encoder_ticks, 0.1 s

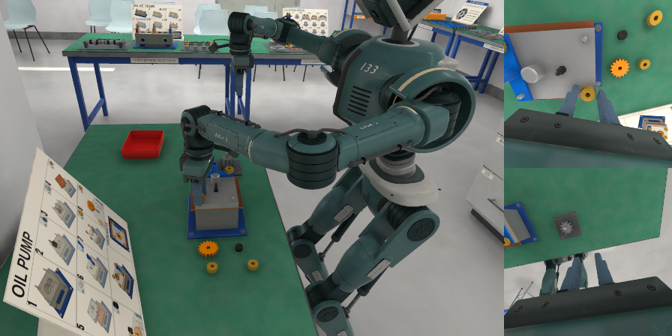R joints 100 64 -85 116 -79 101 -127, 392 -277 259, -1 0 -100, 0 -100 0, 26. L joints 84 25 -91 79 85 -85 -143, 531 110 113, 1 0 -100, 29 96 0, 34. Torso joints 384. Base. Camera 526 830 638, -15 -84 -52, -99 14 4
3189,2779,1081,3368,1145,3197,603,26,3001,2332,1013,2945,3012,1083,426,34,384,0,0,2048

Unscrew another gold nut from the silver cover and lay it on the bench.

3190,2778,1082,3367,1146,3198,603,26,3002,2332,1013,2944,3014,1082,421,34,383,0,0,2048
